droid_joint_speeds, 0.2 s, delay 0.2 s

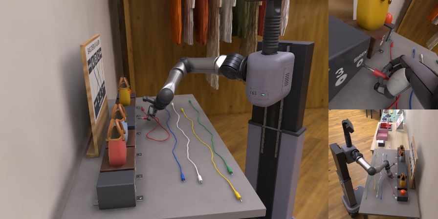R joints 142 94 19 118 43 103 -12, 354 -469 31, 35 -30 -89, -65 -76 0, 3, tips 14 27 90, 15 48 92, 5 37 52, -9 36 47. Torso joints 766. Base. Camera 1209 509 562, -66 -66 -35, -70 72 -4

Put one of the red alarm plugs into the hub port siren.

[-0.06, -0.22, -0.03, -0.16, 0.16, -0.18, 0.05, 1.00, 0.000, 0.000, 0.000, 0.000, 0.000, 0.000, 0.000, 0.000, 0.000, 0.000, 0.000, 0.000, 0.000, 0.000, 0.000, 0.00]
